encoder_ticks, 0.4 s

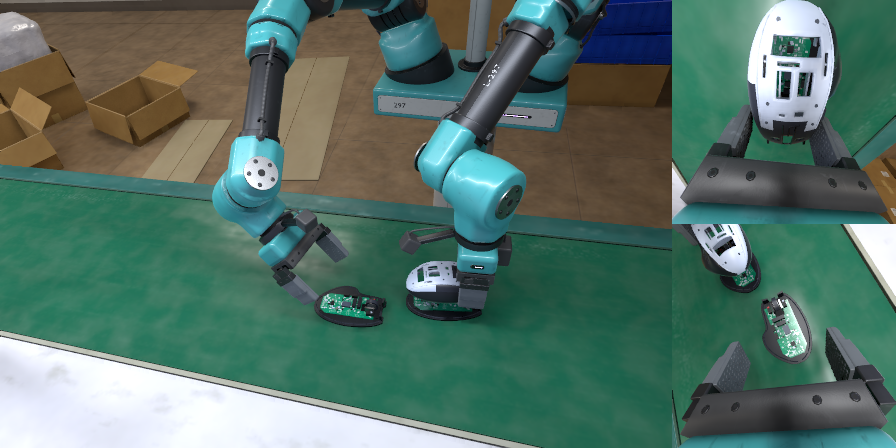R joints 0 65 58 32 55 78, 792 -123 68, 10 71 -70, 99 -14 1, 94. L joints -12 60 80 -27 48 -50, 735 112 62, 0 0 -100, -99 -15 0, 71. Camera 1246 134 648, -67 -32 -67, -35 93 -10
2052,2788,2712,2407,2669,2938,94,1910,2733,2960,1742,2589,1483,71

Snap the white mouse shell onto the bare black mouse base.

2116,2718,2743,2390,2732,2906,94,1874,2781,2876,1761,2630,1460,65
